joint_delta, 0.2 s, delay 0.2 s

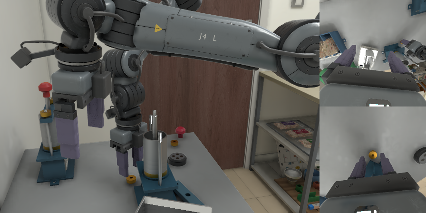R joints 62 10 -102 49 -59 -10 0, 518 -113 49, 0 0 -100, -78 -63 0, 44. L joints 39 -7 -17 67 40 -106 135, 618 120 268, 4 -9 -99, -40 -91 7, 94. Torso joints 558. Camera 588 614 496, -19 -92 -35, -98 21 -1

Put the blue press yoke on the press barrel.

R488483494462514510483500
